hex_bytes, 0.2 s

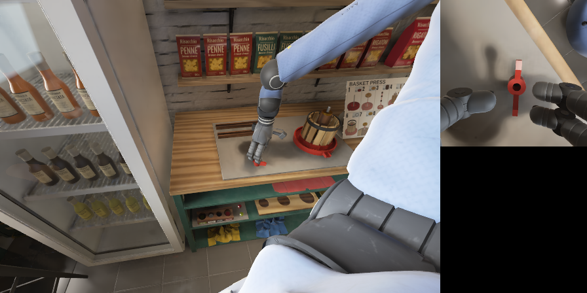R 174 566 551, 2 100 0, -55 1 -83, 38, tips 0 -31 159, 15 30 160, -15 30 160. Base. Camera 639, 0 68 73, 100 0 0

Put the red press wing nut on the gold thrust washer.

7F680C847800800800BED800800800800800800800800800800800800
